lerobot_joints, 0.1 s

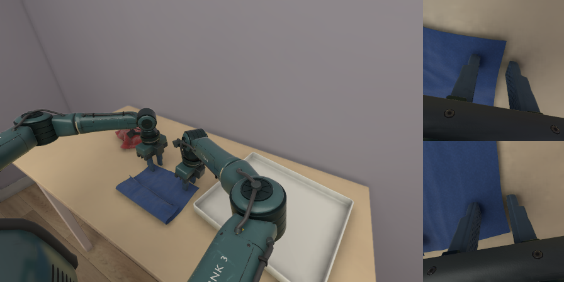R joints 91 5 -103 65 -79 70 -29, 527 45 15, 1 17 -98, 100 -4 0, 32. L joints 83 38 -88 81 85 -86 -49, 535 214 13, 0 0 -100, 100 -3 0, 32. Torso joints 277. Base. Camera 149 -271 548, 70 42 -58, 52 -85 1
{"right_j1.pos": 91.0, "right_j2.pos": 4.8, "right_j3.pos": -102.6, "right_j4.pos": 65.4, "right_j5.pos": -79.0, "right_j6.pos": 70.2, "right_j7.pos": -29.1, "right_grip.pos": 29, "left_j1.pos": 82.8, "left_j2.pos": 38.1, "left_j3.pos": -88.3, "left_j4.pos": 81.0, "left_j5.pos": 85.1, "left_j6.pos": -86.5, "left_j7.pos": -48.8, "left_grip.pos": 29, "t1.pos": 277.5, "forward.pos": 0.0, "left.pos": 0.0, "turn_left.pos": 0.0}

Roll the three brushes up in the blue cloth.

{"right_j1.pos": 90.7, "right_j2.pos": 4.8, "right_j3.pos": -102.8, "right_j4.pos": 65.2, "right_j5.pos": -79.1, "right_j6.pos": 69.9, "right_j7.pos": -29.2, "right_grip.pos": 0, "left_j1.pos": 82.6, "left_j2.pos": 38.1, "left_j3.pos": -88.4, "left_j4.pos": 81.0, "left_j5.pos": 84.9, "left_j6.pos": -86.2, "left_j7.pos": -48.8, "left_grip.pos": 0, "t1.pos": 276.7, "forward.pos": 0.0, "left.pos": 0.1, "turn_left.pos": 0.0}
